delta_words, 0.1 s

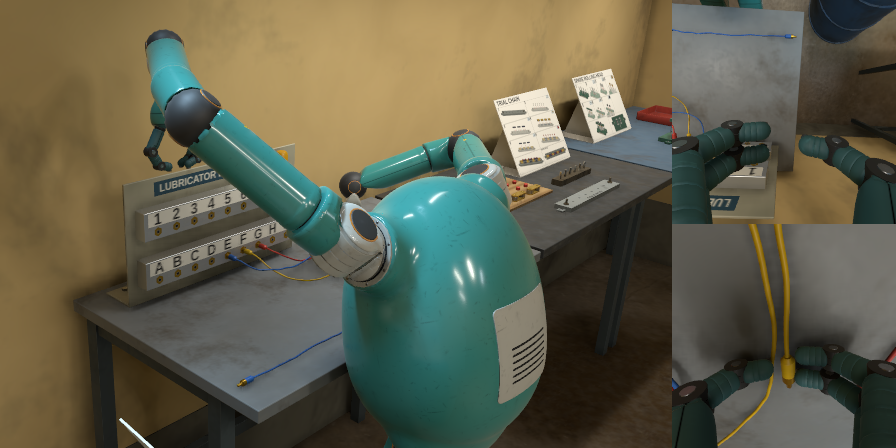R 48 859 1863, -12 97 -22, 88 0 -47, 18, tips 0 -18 129, 12 17 129, -12 17 131. L -291 476 1488, 10 99 -9, -66 -1 -75, 24, tips 0 22 129, 12 -20 130, -12 -20 130. Base. Camera 861, 2 36 93, 100 -5 0

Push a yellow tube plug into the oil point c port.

R right 1 down 3 tipaway 0 close 6t500502501i500497502m500495500 L right 0 close 1t500500500i500500500m500501500
